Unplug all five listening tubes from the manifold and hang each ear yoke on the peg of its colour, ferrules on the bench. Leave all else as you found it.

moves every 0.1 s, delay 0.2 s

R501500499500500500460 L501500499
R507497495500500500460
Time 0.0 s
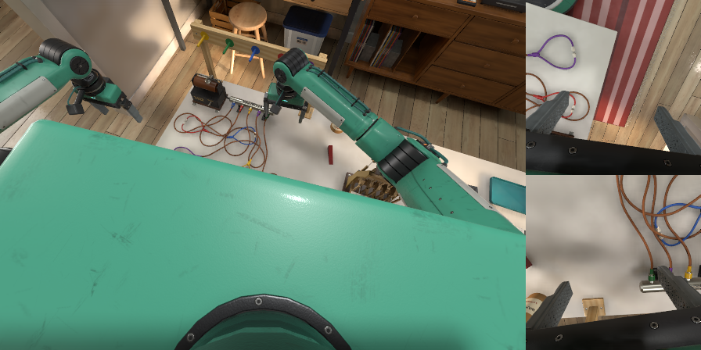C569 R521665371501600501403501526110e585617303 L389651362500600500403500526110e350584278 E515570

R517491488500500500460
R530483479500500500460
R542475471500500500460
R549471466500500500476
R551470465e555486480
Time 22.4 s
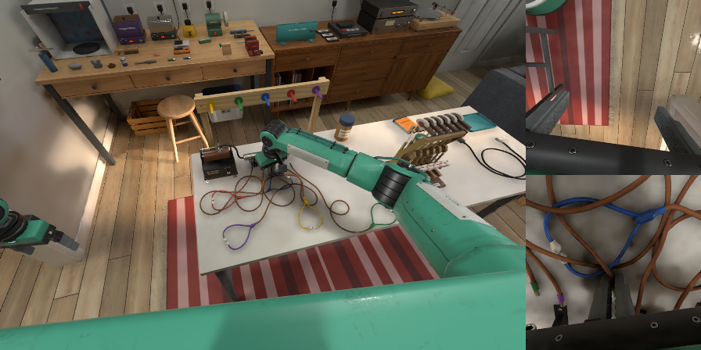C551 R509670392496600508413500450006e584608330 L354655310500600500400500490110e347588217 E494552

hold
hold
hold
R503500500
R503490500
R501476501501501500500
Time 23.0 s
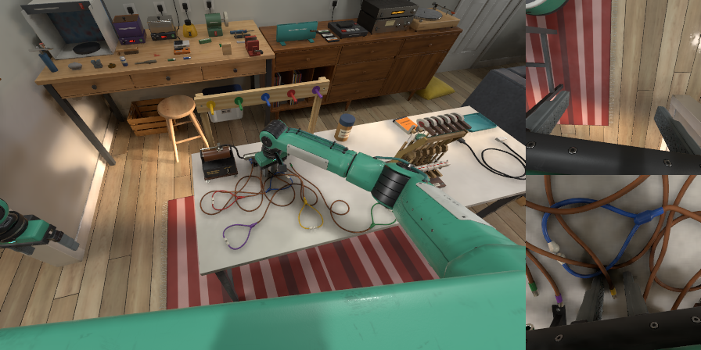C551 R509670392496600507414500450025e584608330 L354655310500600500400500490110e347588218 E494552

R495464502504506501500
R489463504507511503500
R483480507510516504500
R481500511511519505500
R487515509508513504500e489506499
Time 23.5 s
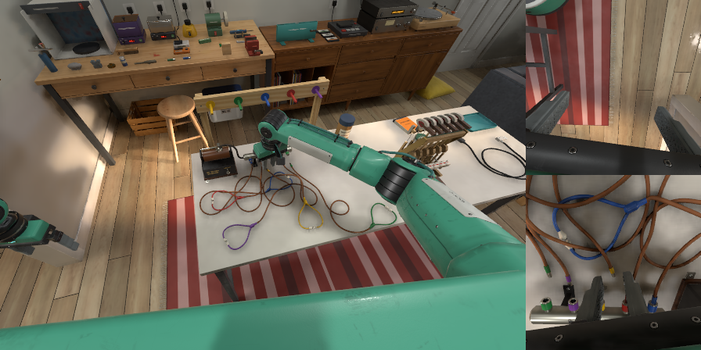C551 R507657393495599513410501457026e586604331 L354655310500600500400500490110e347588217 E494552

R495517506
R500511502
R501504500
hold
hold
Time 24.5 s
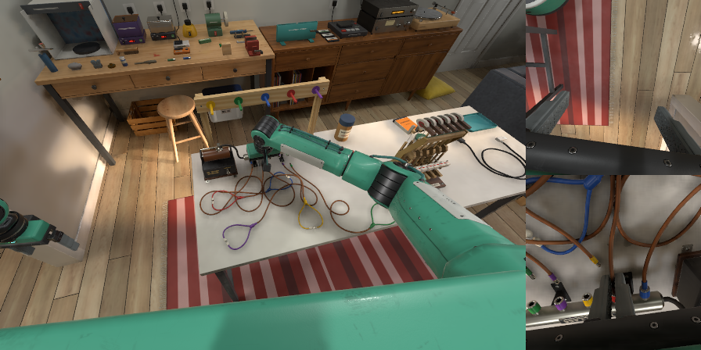C551 R501661397494597525403500474006e582607330 L354655310500600500400500490110e347588217 E494552

R502500494
R503500488
R505501483499501500500
R505504481498500500500
R504514488494500499500
R502522495490500497500
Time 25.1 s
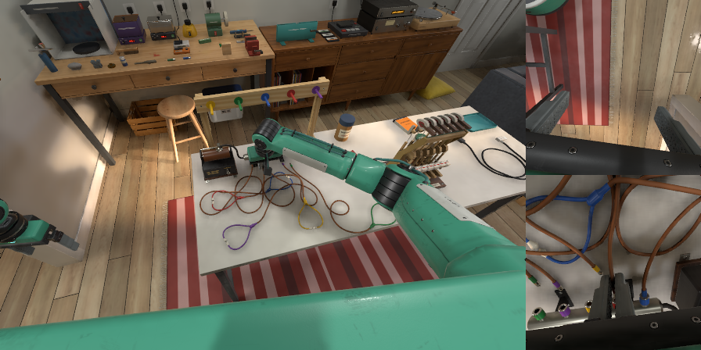C551 R502661392494597525403500475006e584609329 L354655310500600500400500490110e347588217 E494552

R501522500489500497500
R501517500491500498500
R501508499495500499500
hold
hold
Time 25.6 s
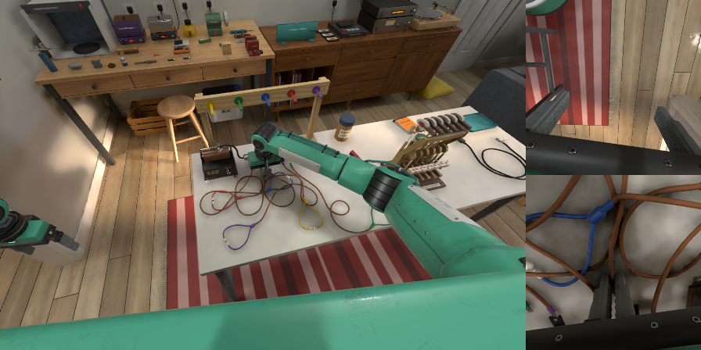C551 R503670390497600509403500475006e579610329 L354655310500600500400500490110e347588217 E494552

hold
R501503499500500500520
hold
hold
hold
R504500500
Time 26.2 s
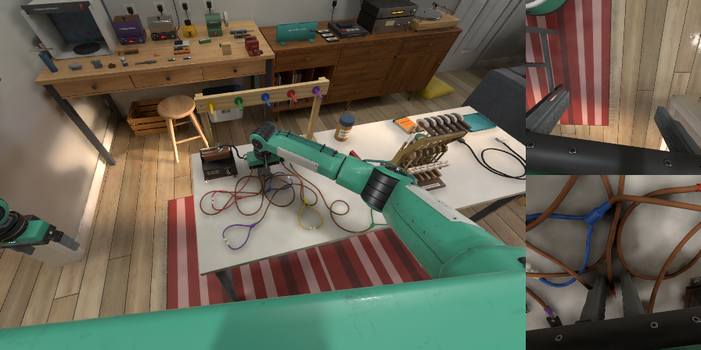C551 R502670390497600509403500474025e578610329 L354655310500600500400500490110e347588218 E494552

R504489500
R502475500
R494464501504500501500e502484510
R485465503507500502500
R476480506511500503500
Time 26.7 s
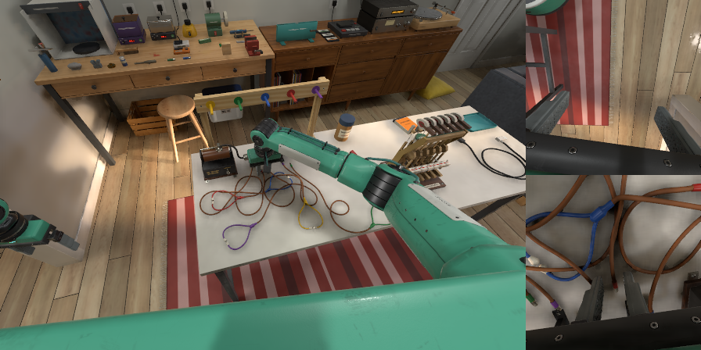C551 R503665390498600509403500475026e579609330 L354655310500600500400500490110e347588217 E494552

R473501508512500503500
R481514507508500502500
R494517506
R500512502
R502505500501500500500
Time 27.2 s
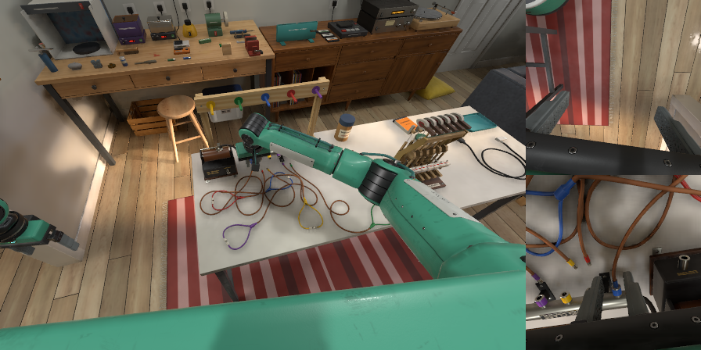C551 R493658394494597524403500475026e575607332 L354655310500600500400500490110e347588217 E494552

hold
R501500499
R501500500500500500474
hold
hold
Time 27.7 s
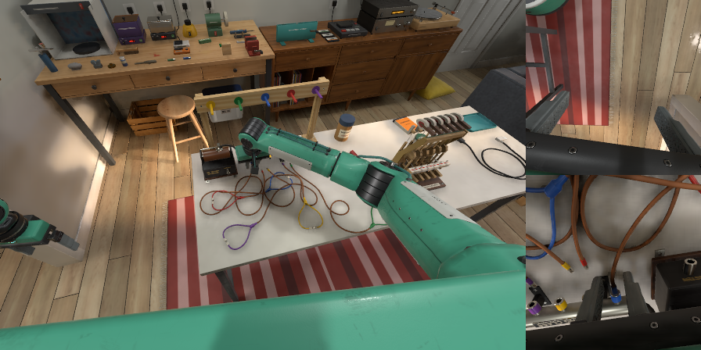C551 R492661395494597525403500475026e575608331 L354655310500600500400500490110e347588217 E494552

hold
R501500498
R502500494
R503500489500500501500
R504500484
R504501482499501500500
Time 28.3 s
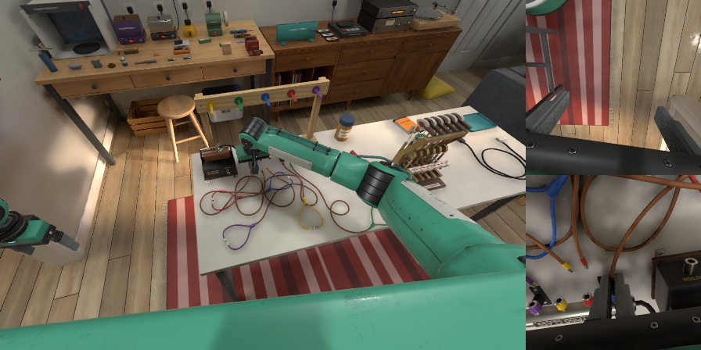C551 R493661394494597525403500475006e575608330 L354655310500600500400500490110e347588217 E494552

R502506480497505500500
R500513478494509499500
R498516478492511498500e491506498
R498517481491511498500e489504499
R498515488492507499500
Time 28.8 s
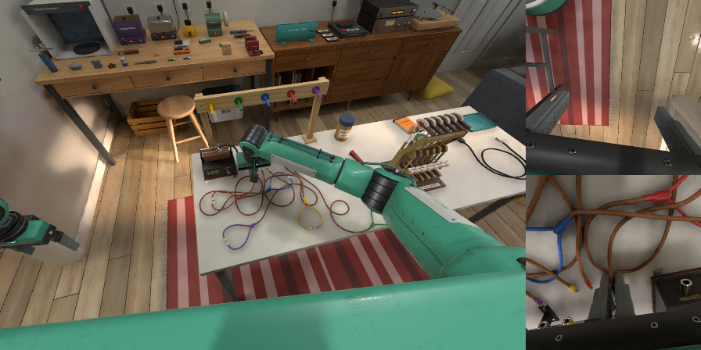C551 R493664385495598522402499481006e577612328 L354655310500600500400500490110e347588217 E494552

R500513494493503500500
R501508498496501500500
R501505498498500500500
hold
hold
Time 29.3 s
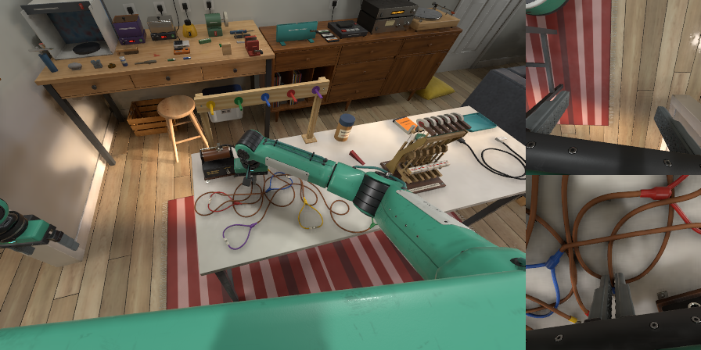C551 R492669380499600510400500492006e573613328 L354655310500600500400500490110e347588218 E494552

R501505498499500500516
hold
hold
R504505499500500500500
R504503499
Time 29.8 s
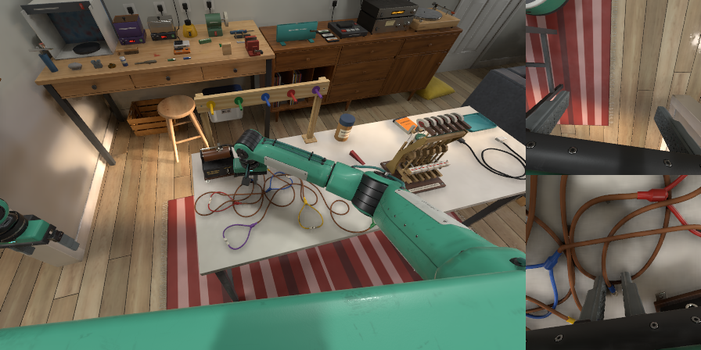C551 R492669380499600509400500492020e573613328 L354655310500600500400500490110e347588218 E494552

R504492499
R504477499
R508462497501500500500
R518459491503499500500
R538474482505498501500
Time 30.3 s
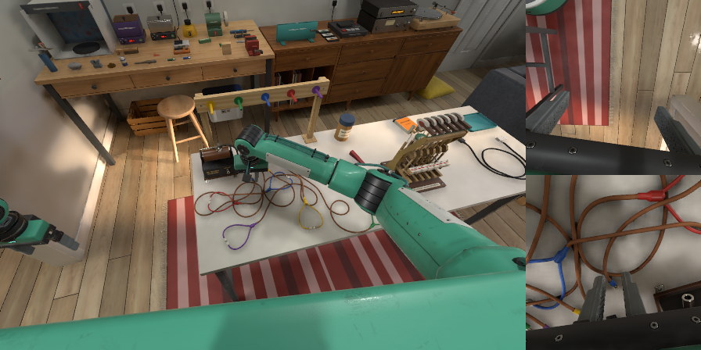C551 R493663380499600509400500492022e574612328 L354655310500600500400500490110e347588217 E494552

R555492475507498501500e563500483
R564505470507498501500e571501474
R564507469508497501500e570498468
R564507469508497501500e568494463
R560506471507498501500e563489462
